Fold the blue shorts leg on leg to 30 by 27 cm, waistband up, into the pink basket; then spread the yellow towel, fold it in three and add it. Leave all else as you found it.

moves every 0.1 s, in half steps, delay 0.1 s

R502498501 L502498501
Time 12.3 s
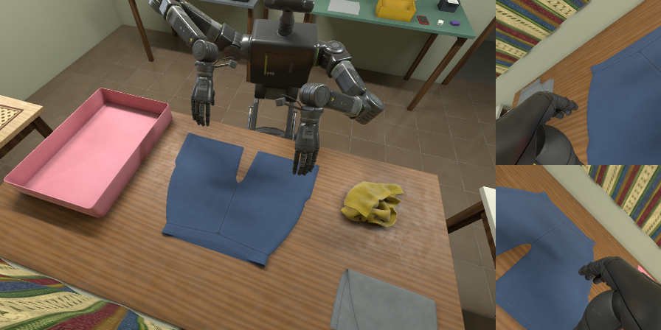C556 R467668428500600500486500401096t515488623i521606624m504606625r487607622l472604602e424601514 L548670374500600500514500599096t515512623i521394624m504394625r487393622l472396602e619655424

R497498510
R488500524500502500500
R480500538500504500500
R474500546
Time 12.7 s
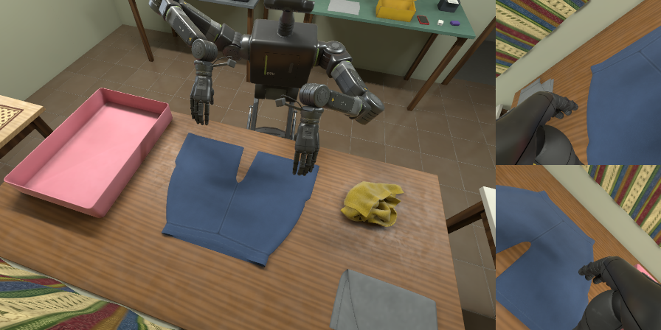C556 R465668431500600500485500401096t515488623i521606624m504606625r487607622l472604602e421604518 L548670374500600500514500599096t515512623i521394624m504394625r487393622l472396602e619655424

R469500552502504501500
R467502558502506501500
R468504556503506500500
R473502550503504500500e469588542
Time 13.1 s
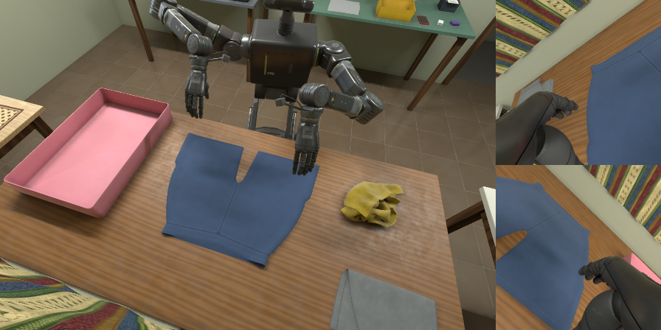C556 R458669441501600501481501402096t515488623i521606624m504606625r487607622l472604602e415617529 L548670374500600500514500599096t515512623i521394624m504394625r487393622l472396602e619655424

R474502546502504501500e474590536
R475502544502504501500e491558544
R474502548502504501500e511514566
R472500554503504503500e530478583
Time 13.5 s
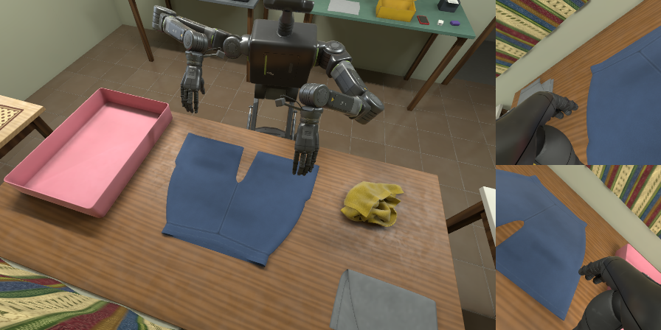C556 R453670450501600501479502402096t515488623i521606624m504606625r487607622l472604602e413629539 L548670374500600500514500599096t515512623i521394624m504394625r487393622l472396602e619655424

R467502561502506501500
R461504568503506500500 L503498503
R457504573501508498500
R454504576503508500500
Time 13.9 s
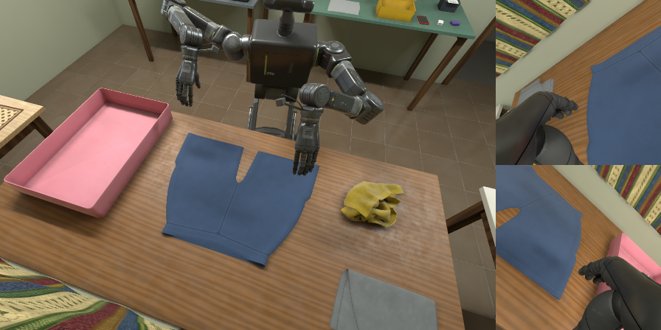C556 R445671462501600502475503403096t515488623i521606624m504606625r487607622l472604602e423623559 L549670374500600500514500599096t515512623i521394624m504394625r487393622l472396602e619655424

R456504575503508500500
R457504573503506500500
R459502567502506501500e556530573
R461502564502506501500e539554560
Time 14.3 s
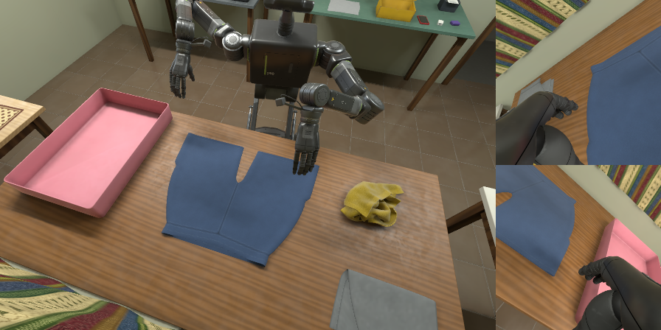C556 R437672475502600503471504404096t515488623i521606624m504606625r487607622l472604602e434623573 L548670374500600500514500599096t515512623i521394624m504394625r487393622l472396602e619655424

R465502559502506501500e529568547
R469502555503504500500e526568538
R472502547503504500500e520562529
R476500540e515556520
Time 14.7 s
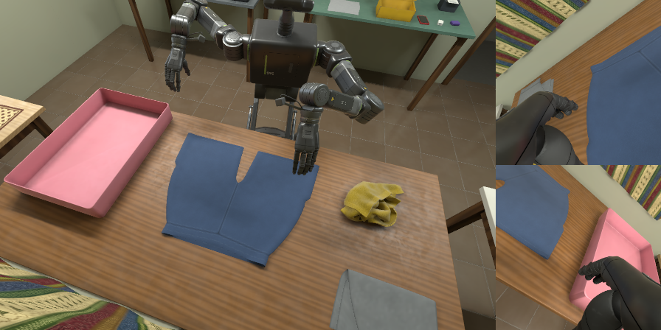C556 R429673487502600504467504406096t515488623i521606624m504606625r487607622l472604602e442638585 L548670374500600500514500599096t515512623i521394624m504394625r487393622l472396602e619656424

R483500530502504501500e510542513
R492500517e505522504
hold
hold
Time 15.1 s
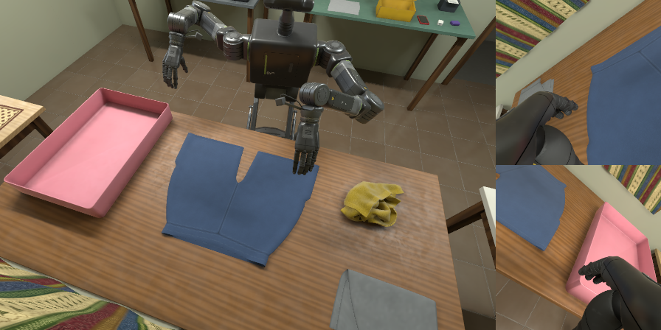C556 R427673491502600505466505406096t515488623i521606624m504606625r487607622l472604602e443644586 L548670374500600500514500599096t515512623i521394624m504394625r487393622l472396602e619655424

hold
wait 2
R503496500
hold
hold
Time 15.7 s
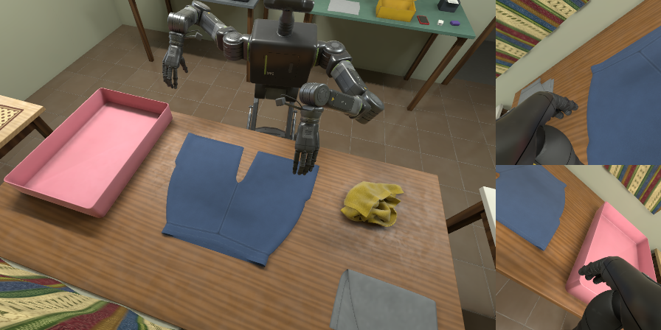C556 R427673491502600505466505406096t515488623i521606624m504606625r487607622l472604602e443644586 L548670374500600500514500599096t515512623i521394624m504394625r487393622l472396602e619655424

hold
B501500497
B505500488
B510499475
B515499462
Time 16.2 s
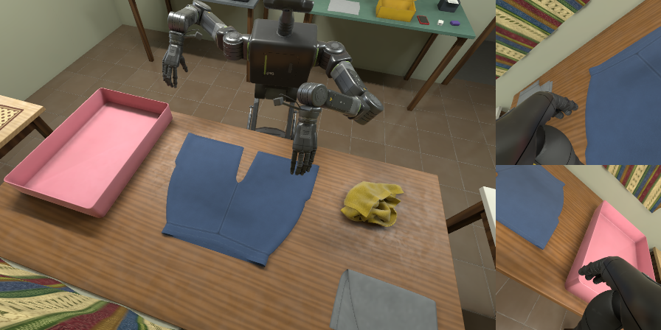C556 R426673494502600504463505407096t515488623i521606624m504606625r487607622l472604602e445644588 L543669373500600500518500598096t515512623i521394624m504394625r487393622l472396602e615655419

B520498450
B524498440
B526497432
B528497427
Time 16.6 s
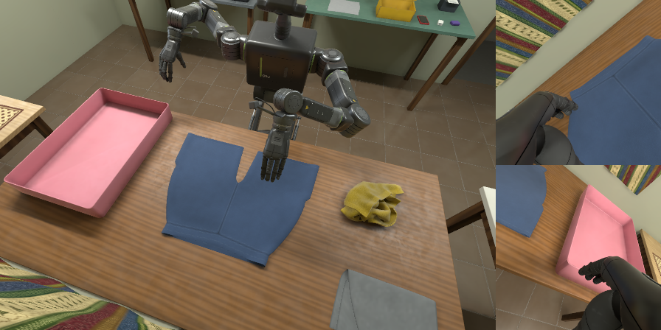C556 R420673503502600504450505414096t515488623i521606624m504606625r487607622l472604602e451644593 L519670367500600500531500595096t515512623i521394624m504394625r487393622l472396602e600655405

B530497423
B530497423
B529497425
B528497429
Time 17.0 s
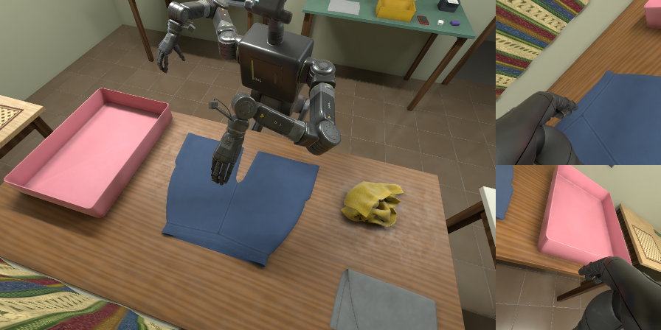C556 R415673522503600504430505429096t515488623i521606624m504606625r487607622l472604602e469644602 L476670365500600500554500584096t515512623i521394624m504394625r487393622l472396602e560655380

B526497436
B522498444
B518499454
B513499465
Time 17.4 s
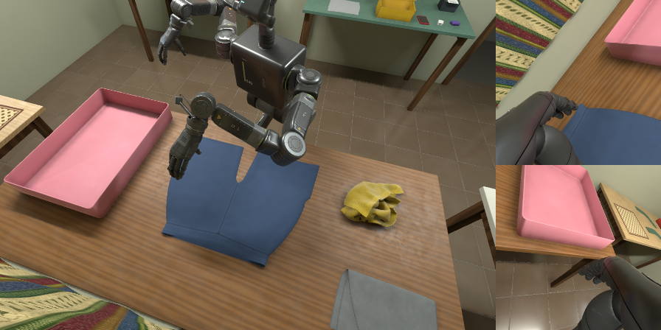C556 R413673535504600503418505442096t515488623i521606624m504606625r487607622l472604602e481644605 L446670370500600500568500573096t515512623i521394624m504394625r487393622l472396602e533655371

B508499479
hold
hold
hold
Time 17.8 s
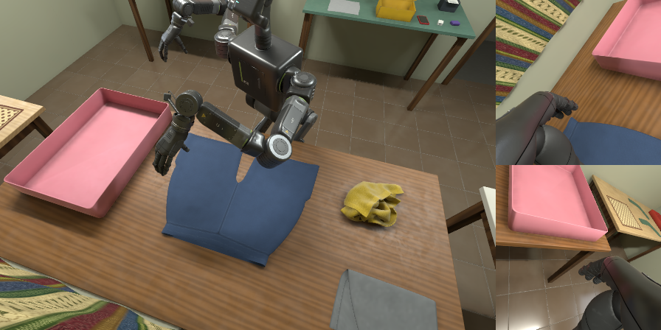C556 R413673538504600503416505445096t515488623i521606624m504606625r487607622l472604602e483644605 L440670372500600500571500571096t515512623i521394624m504394625r487393622l472396602e527655370

hold
hold
R501498496 L500500497m500501500r500501500
R501498486500496500500t500506501i500494501m500494500r500494500l500496502e480514502 L499500492500502500500t500494501i500506501m500506500r500506500l500504502
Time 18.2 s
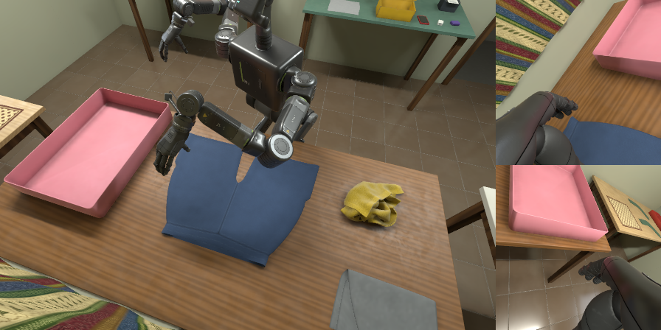C556 R413673538504600503416505445096t515488623i521606624m504606625r487607622l472604602e483644605 L441670372500600500571500571096t515512623i521394624m504394625r487393622l472396602e527655370

R503498471500490500500t500511501i500489501m500488500r500488500l500491504e460526502 L500502484t500489501i500511501m500512500r500512500l500509504
R503498461499486502500t500511501i500488501m500488500r500488500e454522499 L499504479500504500500t500488501i500512501m500512500r500512500
R502498456499484502500t500512500i500488500m500488500r500488500e456508498 L499504476500504500500t500487500i500512500m500512500r500512500l500504502
R502496453499484502500t500512500i500489500m500488500r500488500l501495503e456498498 L497502475500506500500t500488500i500511500m500512500r500512500l501505503
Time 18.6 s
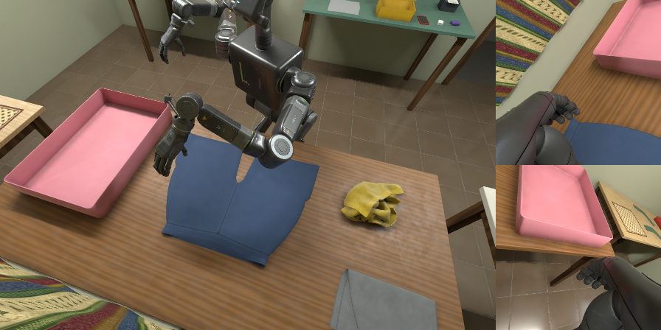C556 R413673532503600503421504439077t515501624i521592626m504593625r488593622l472596606e476647605 L440670369500600500572500569076t515499624i521408626m504407625r488407622l472404606e528656369

R504498450500482500500t500505500i500501500m500497500r500494500l501493503 L497506475500506500500t500496500i500499500m500503500r500506500l501507503
R504500447500480500500t500513500i500494500m500496500r500494500l501490503 L496508473502506501500t500487500i500506500m500504500r500506500l500511503
R505500445499480502500t500502500i500498500m500498500r500498500l500494501e451484491 L497508472502506501500t500498500i500502500m500502500r500502500l500506501
R505500443497478500500t500504500i500497500m500495500r500496500l500495500e449484490 L497510469500506500500t500497500i500503500m500505500r500503500l500505500
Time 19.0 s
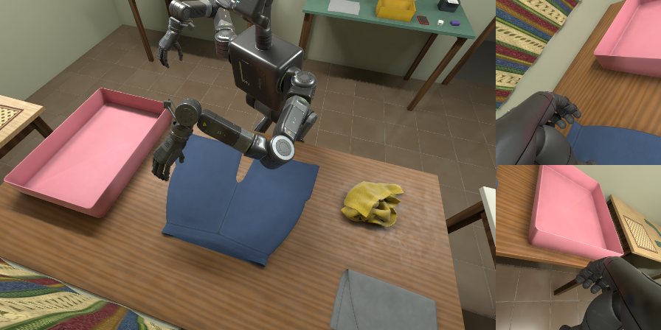C556 R414673522503600503429504429058t515512625i521585626m504586625r488584622l473586609e466645604 L439672364500600500575500566057t515487625i521415626m504414625r488416622l472414609e529656369

R508500439497478500500t500502500i500499500m500499500r500498500e443490488 L497510469500508500500t500499500i500501500m500501500r500502500
R509500435499476502500t501520497i500490499m500495499l500499500 L498512468500508500500t501480497i500509499m500505499l500501500
R510500433499476502500t500499500i500499500m500498500 L498512468499508502500t499500500i500501500m500502500
R511500432499474502500t500495500i500499500 L498512468499508502500t500504500i500501500
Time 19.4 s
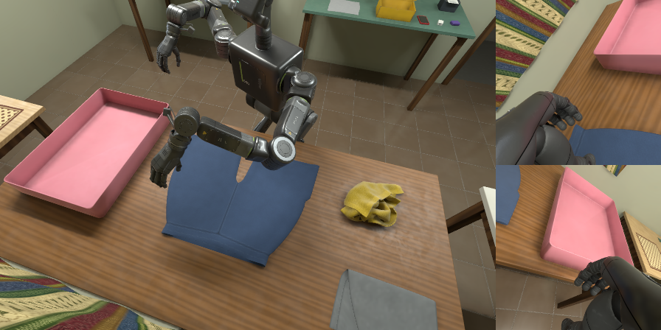C556 R415673512502600502440503420045t515521624i521580625m504582625r488583622l473584609e457644602 L438674358501600500578499563045t516479624i521420625m504418625r488417622l473416609e529657369

R511502432497474500500i500503500 L496514466499508502500
R512502430497472500500 L496514466500508500500
R515504430497472500500 L498516468500508500500t500502500
R516502428499472502500 L497518469502508501500
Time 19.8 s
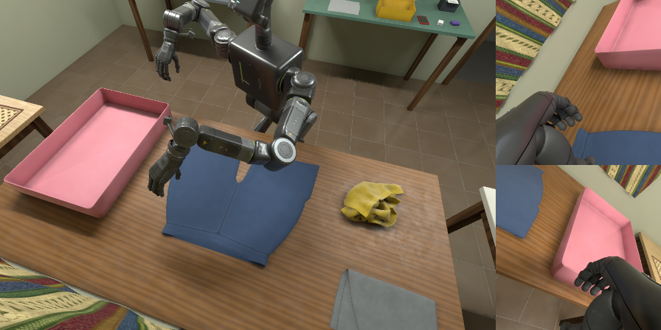C556 R417674497502600501457502410055t515512624i521582625m504582625r488583622l473584609e438644593 L437678351501600500582500558054t515488624i521418626m504418625r488418622l472416609e530658369

R518502430499472502500 L498518468500508500500
R518504430499472502500 L498518468500508500500
R519504431497470500500 L498518470499510502500
R524506429497468500500 L500520472499510502500
